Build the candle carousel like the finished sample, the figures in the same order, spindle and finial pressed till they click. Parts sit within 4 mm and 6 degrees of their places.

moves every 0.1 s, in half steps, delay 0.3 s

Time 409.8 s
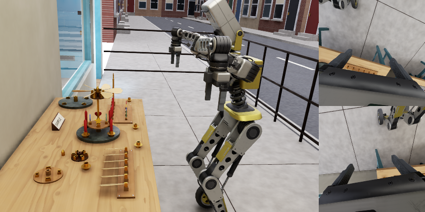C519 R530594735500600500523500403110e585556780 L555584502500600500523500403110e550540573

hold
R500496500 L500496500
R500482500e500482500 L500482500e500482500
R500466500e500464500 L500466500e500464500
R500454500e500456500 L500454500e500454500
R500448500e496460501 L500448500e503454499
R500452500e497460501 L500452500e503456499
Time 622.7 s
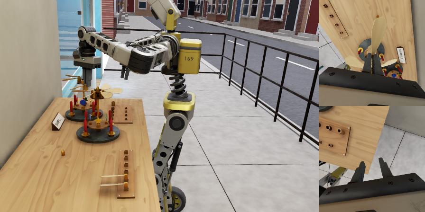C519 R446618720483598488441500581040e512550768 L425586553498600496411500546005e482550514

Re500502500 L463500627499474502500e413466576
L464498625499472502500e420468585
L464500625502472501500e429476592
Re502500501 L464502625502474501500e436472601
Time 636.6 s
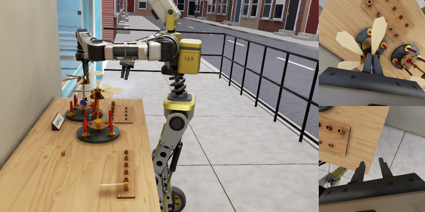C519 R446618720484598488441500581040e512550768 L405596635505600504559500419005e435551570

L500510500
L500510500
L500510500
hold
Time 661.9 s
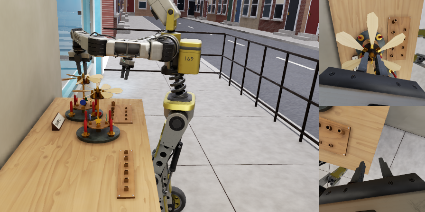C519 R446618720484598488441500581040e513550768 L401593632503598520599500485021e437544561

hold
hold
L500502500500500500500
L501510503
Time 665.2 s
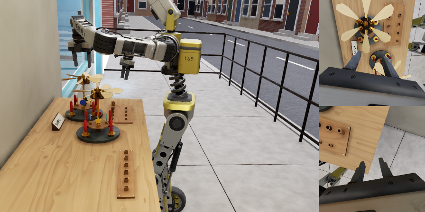C519 R446618720484598488441500581040e513550768 L408577608502598517599500486060e448537541

hold
hold
hold
hold
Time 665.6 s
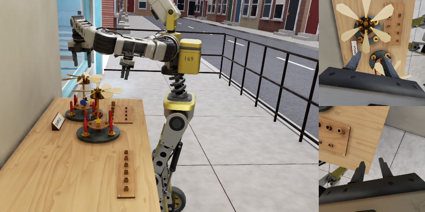C519 R446618720484598488441500581040e513550768 L408577608502598517599500486060e448537541

done
